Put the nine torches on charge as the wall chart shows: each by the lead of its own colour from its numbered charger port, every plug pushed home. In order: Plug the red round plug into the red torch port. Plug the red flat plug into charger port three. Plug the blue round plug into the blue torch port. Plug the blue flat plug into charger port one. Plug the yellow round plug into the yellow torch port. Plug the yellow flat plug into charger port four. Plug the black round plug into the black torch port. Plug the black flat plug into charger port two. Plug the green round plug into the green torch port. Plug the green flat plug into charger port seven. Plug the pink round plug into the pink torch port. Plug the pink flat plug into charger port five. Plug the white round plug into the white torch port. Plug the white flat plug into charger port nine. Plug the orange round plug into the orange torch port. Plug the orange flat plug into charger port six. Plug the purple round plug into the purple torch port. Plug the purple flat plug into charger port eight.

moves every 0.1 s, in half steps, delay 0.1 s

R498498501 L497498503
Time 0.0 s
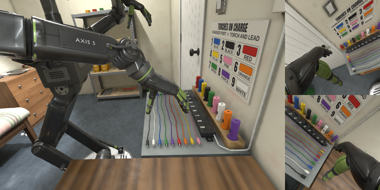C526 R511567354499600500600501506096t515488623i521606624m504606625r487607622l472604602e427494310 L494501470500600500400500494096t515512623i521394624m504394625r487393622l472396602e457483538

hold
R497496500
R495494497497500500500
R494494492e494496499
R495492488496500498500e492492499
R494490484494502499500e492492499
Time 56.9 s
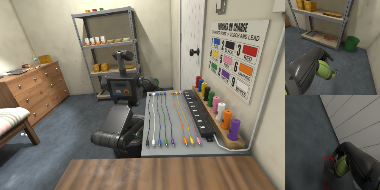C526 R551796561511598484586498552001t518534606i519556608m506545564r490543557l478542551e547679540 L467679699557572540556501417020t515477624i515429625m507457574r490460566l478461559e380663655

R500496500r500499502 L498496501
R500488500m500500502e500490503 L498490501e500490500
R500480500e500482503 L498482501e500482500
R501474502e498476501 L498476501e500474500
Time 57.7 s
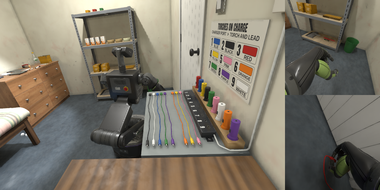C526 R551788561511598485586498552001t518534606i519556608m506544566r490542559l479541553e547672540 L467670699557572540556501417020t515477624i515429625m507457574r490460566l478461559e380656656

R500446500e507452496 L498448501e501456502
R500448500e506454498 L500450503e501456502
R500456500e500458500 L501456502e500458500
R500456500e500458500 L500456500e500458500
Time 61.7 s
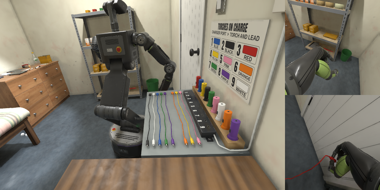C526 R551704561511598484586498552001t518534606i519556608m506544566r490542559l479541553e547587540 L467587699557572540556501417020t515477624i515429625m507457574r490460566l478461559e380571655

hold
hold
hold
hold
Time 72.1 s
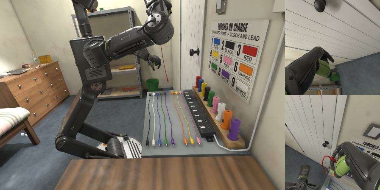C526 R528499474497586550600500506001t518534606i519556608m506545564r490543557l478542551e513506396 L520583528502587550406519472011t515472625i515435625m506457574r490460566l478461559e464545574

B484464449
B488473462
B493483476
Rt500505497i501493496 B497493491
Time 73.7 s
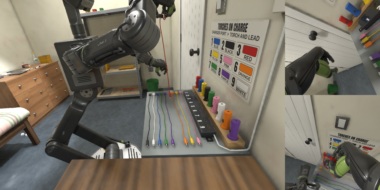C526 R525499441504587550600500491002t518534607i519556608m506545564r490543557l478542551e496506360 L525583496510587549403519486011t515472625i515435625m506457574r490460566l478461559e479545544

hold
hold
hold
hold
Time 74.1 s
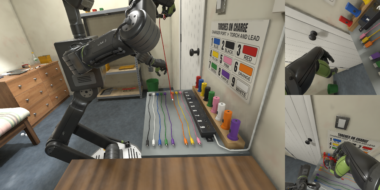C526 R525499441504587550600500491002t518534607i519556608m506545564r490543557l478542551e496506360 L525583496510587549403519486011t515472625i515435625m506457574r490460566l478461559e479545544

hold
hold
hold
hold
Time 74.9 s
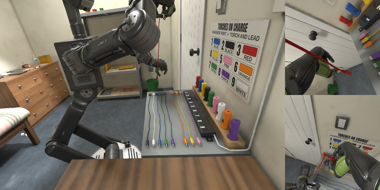C526 R525499441504587550600500491002t518534607i519556608m506545564r490543557l478542551e496506360 L525583496510587549403519486011t515472625i515435625m506457574r490460566l478461559e479545544

hold
hold
hold
hold
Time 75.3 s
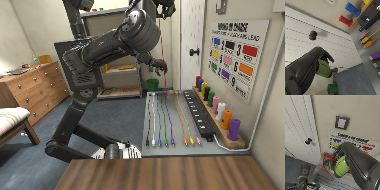C526 R525499441504587550600500491002t518534607i519556608m506545564r490543557l478542551e496506360 L525583496510587549403519486011t515472625i515435625m506457574r490460566l478461559e479545544

hold
hold
hold
hold
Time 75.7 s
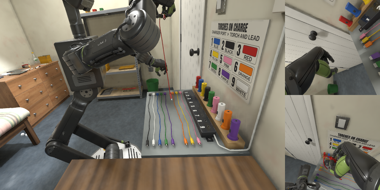C526 R525499441504587550600500491002t518534607i519556608m506545564r490543557l478542551e496506360 L525583496510587549403519486011t515472625i515435625m506457574r490460566l478461559e479545544

hold
hold
hold
hold
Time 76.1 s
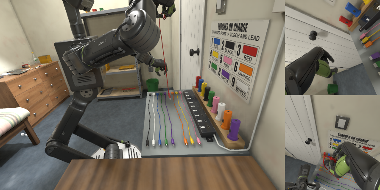C526 R525499441504587550600500491002t518534607i519556608m506545564r490543557l478542551e496506360 L525583496510587549403519486011t515472625i515435625m506457574r490460566l478461559e479545544

hold
hold
hold
hold
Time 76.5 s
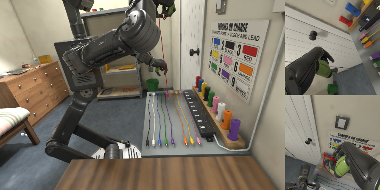C526 R525499441504587550600500491002t518534607i519556608m506545564r490543557l478542551e496506360 L525583496510587549403519486011t515472625i515435625m506457574r490460566l478461559e479545544

hold
hold
hold
hold
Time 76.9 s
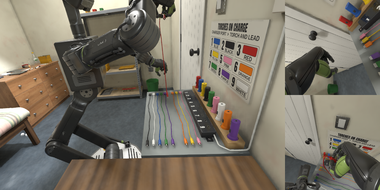C526 R525499441504587550600500491002t518534607i519556608m506545564r490543557l478542551e496506360 L525583496510587549403519486011t515472625i515435625m506457574r490460566l478461559e479545544

hold
hold
hold
hold
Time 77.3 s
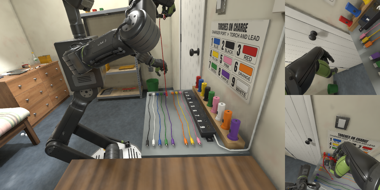C526 R525499441504587550600500491002t518534607i519556608m506545564r490543557l478542551e496506360 L525583496510587549403519486011t515472625i515435625m506457574r490460566l478461559e479545544

hold
hold
hold
hold
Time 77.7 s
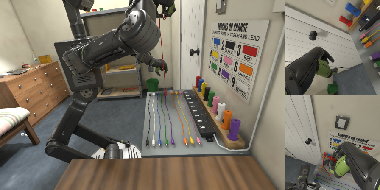C526 R525499441504587550600500491002t518534607i519556608m506545564r490543557l478542551e496506360 L525583496510587549403519486011t515472625i515435625m506457574r490460566l478461559e479545544

hold
hold
hold
hold
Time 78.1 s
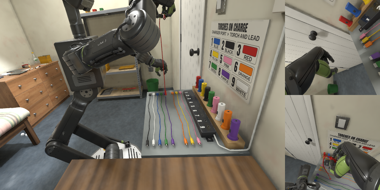C526 R525499441504587550600500491002t518534607i519556608m506545564r490543557l478542551e496506360 L525583496510587549403519486011t515472625i515435625m506457574r490460566l478461559e479545544

hold
hold
hold
hold
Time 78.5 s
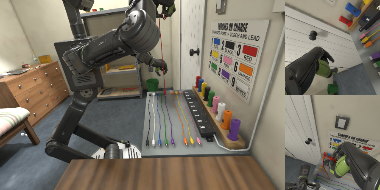C526 R525499441504587550600500491002t518534607i519556608m506545564r490543557l478542551e496506360 L525583496510587549403519486011t515472625i515435625m506457574r490460566l478461559e479545544

hold
hold
hold
hold
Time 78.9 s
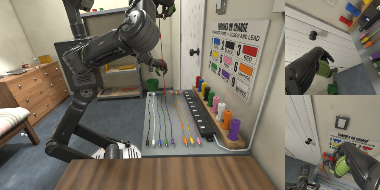C526 R525499441504587550600500491002t518534607i519556608m506545564r490543557l478542551e496506360 L525583496510587549403519486011t515472625i515435625m506457574r490460566l478461559e479545544

hold
hold
hold
hold
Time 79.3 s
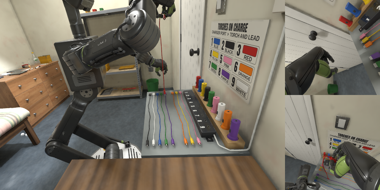C526 R525499441504587550600500491002t518534607i519556608m506545564r490543557l478542551e496506360 L525583496510587549403519486011t515472625i515435625m506457574r490460566l478461559e479545544

hold
hold
hold
hold
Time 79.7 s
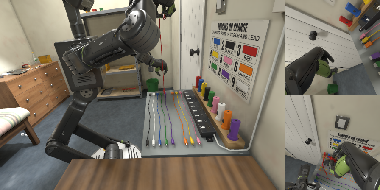C526 R525499441504587550600500491002t518534607i519556608m506545564r490543557l478542551e496506360 L525583496510587549403519486011t515472625i515435625m506457574r490460566l478461559e479545544

hold
hold
hold
hold
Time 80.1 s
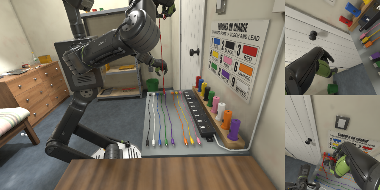C526 R525499441504587550600500491002t518534607i519556608m506545564r490543557l478542551e496506360 L525583496510587549403519486011t515472625i515435625m506457574r490460566l478461559e479545544

hold
hold
hold
hold
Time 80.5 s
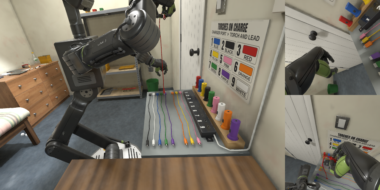C526 R525499441504587550600500491002t518534607i519556608m506545564r490543557l478542551e496506360 L525583496510587549403519486011t515472625i515435625m506457574r490460566l478461559e479545544

hold
hold
hold
hold
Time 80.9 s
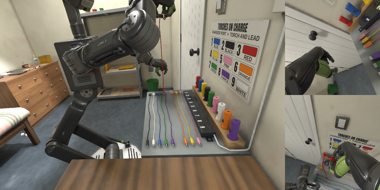C526 R525499441504587550600500491002t518534607i519556608m506545564r490543557l478542551e496506360 L525583496510587549403519486011t515472625i515435625m506457574r490460566l478461559e479545544

hold
hold
hold
Rt499503498
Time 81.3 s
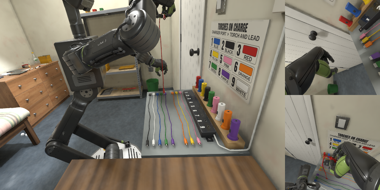C526 R525499441504587550600500491002t518534607i519556608m506545564r490543557l478542551e496506360 L525583496510587549403519486011t515472625i515435625m506457574r490460566l478461559e479545544

Lt500503500i500497500
R498498501
R501498504 Li500497500
R504496507
